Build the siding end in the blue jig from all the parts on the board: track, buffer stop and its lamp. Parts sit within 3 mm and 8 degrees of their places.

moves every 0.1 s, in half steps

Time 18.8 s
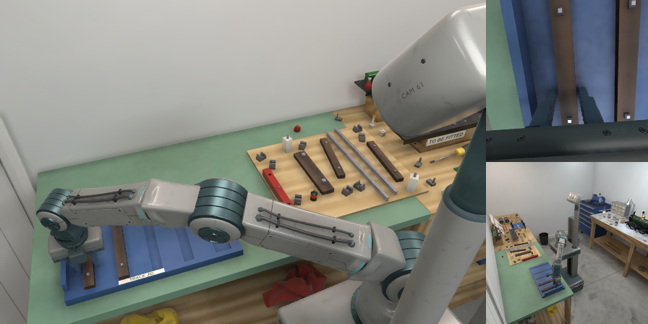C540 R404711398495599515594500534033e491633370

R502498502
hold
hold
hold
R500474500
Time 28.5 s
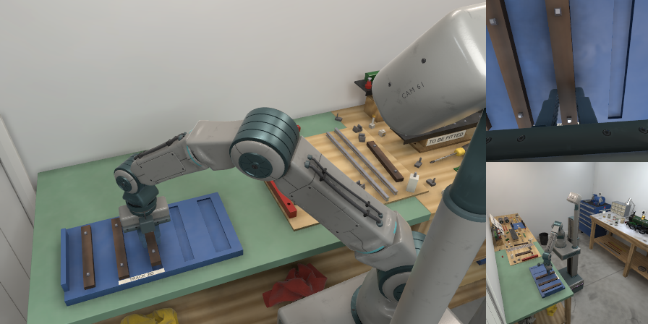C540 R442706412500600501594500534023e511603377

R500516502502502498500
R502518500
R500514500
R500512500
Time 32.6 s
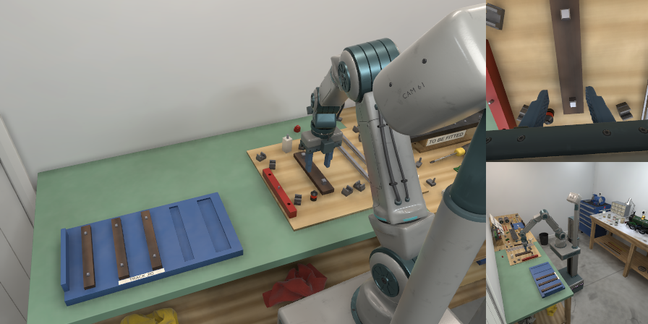C540 R559701480501600501594499534052e559587411

hold
R498500500500500500500
R498500500
R500504500
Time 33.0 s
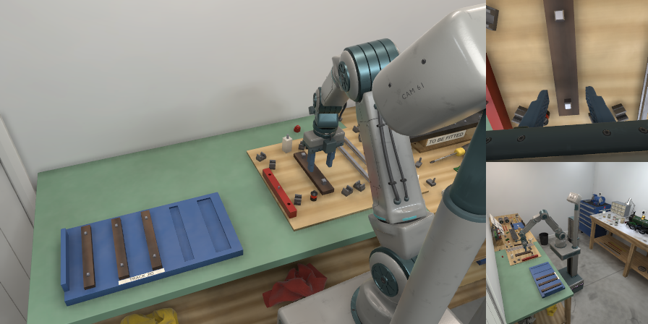C540 R559702480501600500594499535052e559587411

R498524502
R496544503
R496546503
R498536500
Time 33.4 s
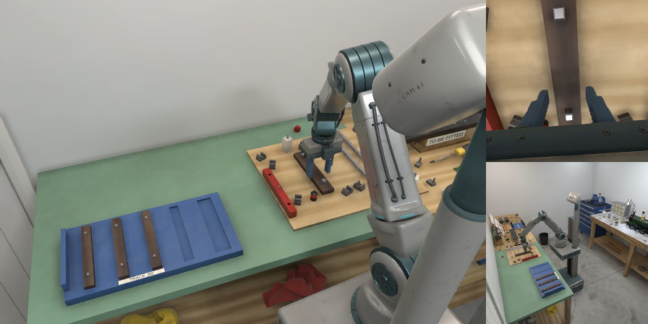C540 R559708481501600500594499535052e558590416

R500522498
R502512498
hold
R500500500500500502500
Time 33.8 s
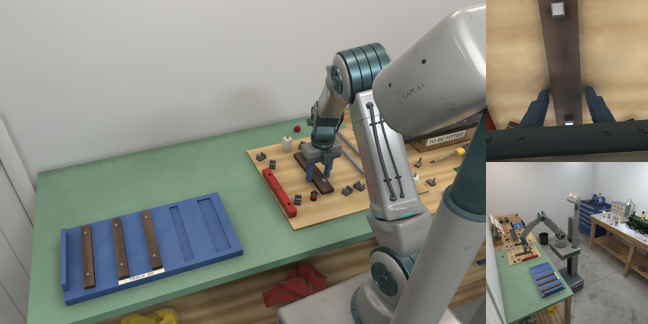C540 R559713481501600500594499535052e557592417

R500500500500500502460
R500500500500500500460
R500500500500500500460
R498500500500500500490
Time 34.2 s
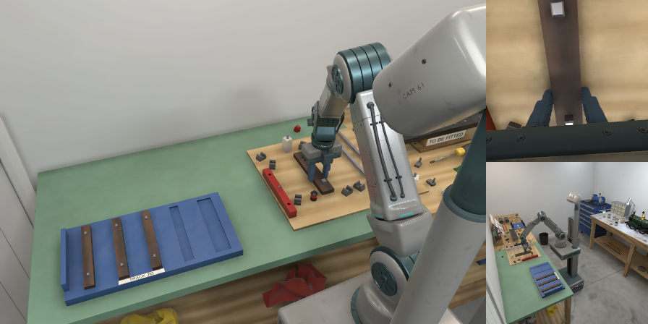C540 R559713481501600501594499535039e558592417

R500500500500500500490
R500500500500500500490
hold
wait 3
R500474500
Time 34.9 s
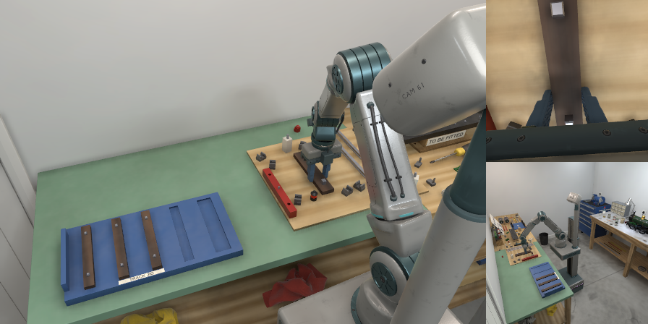C540 R559712481501600500594499535039e558592417

R495450497
R475442482
R452450465
R429468450
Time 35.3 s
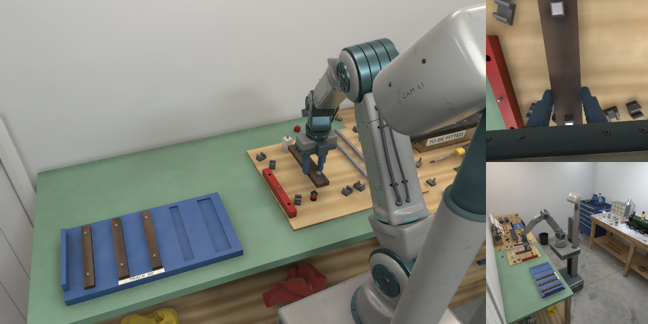C540 R551701476501600501594499534039e558586409

R418484442
R413496437
R415498436e471490460
R415498438
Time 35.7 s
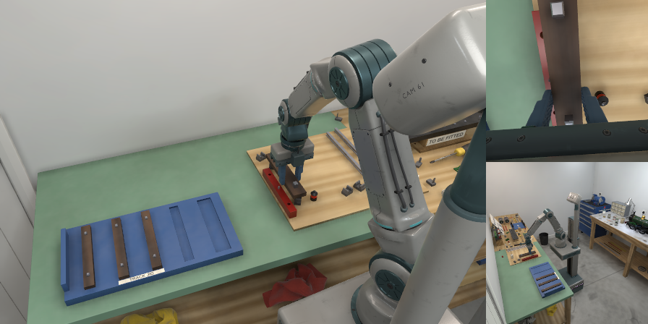C540 R532700462501600501594499534039e552583399

R413500439
R413500439
R413500439
R413498439
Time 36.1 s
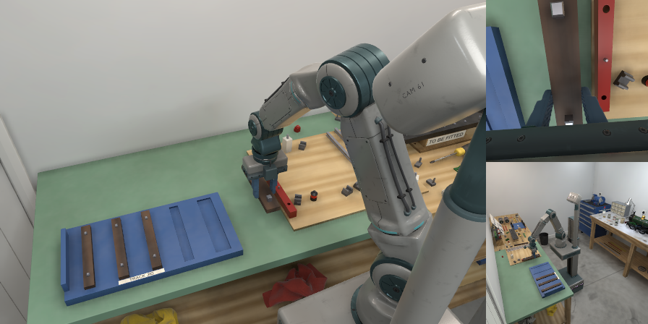C540 R513700449501600501594499534039e547582392

R413500439
R415502436
R415504438
R416508440
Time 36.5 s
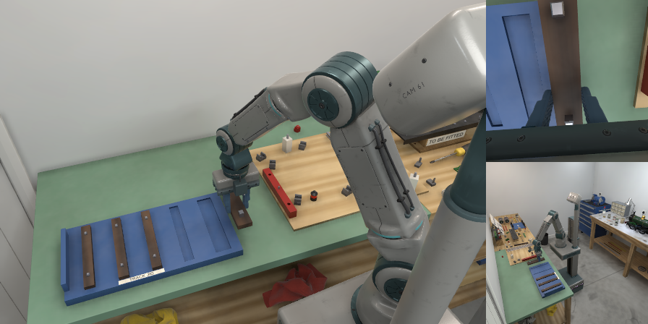C540 R494701435500600501594499534039e540583386

R418516442
R439524457
R463528473
R484518488
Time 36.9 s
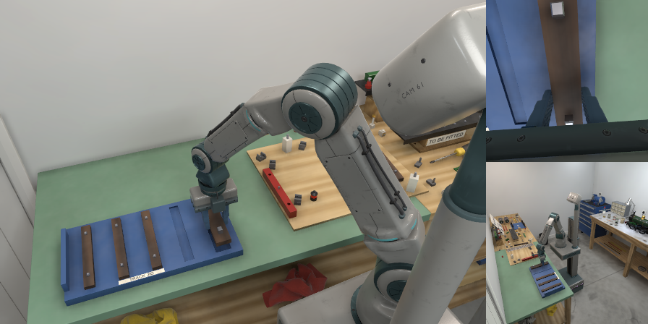C540 R482706427500600501594500535039e532587384

R495506497500502502500
hold
hold
hold
hold
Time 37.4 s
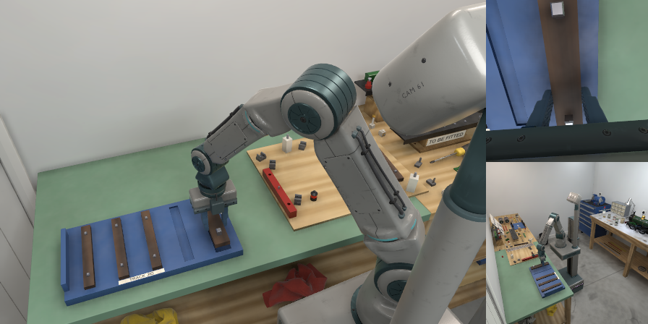C540 R482706427499600501594500534039e532587384

R502508500
R504516499
R504518499
R500514500
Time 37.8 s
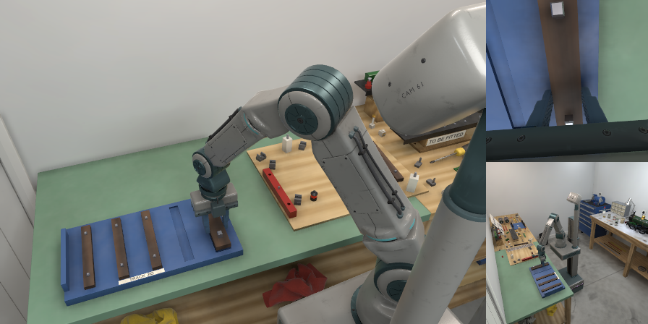C540 R483709427500600501594500534039e531588385

R500512500
R500508500e489506496
R500506500e491504495
hold
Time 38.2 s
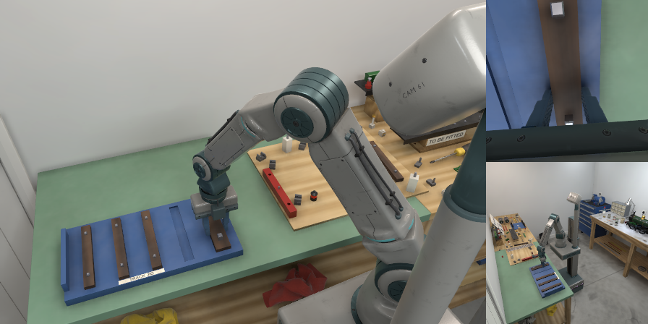C540 R482711427500600501594500534039e529589385

R500502500
hold
R500500500500500500500
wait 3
R500500500500500500510
hold
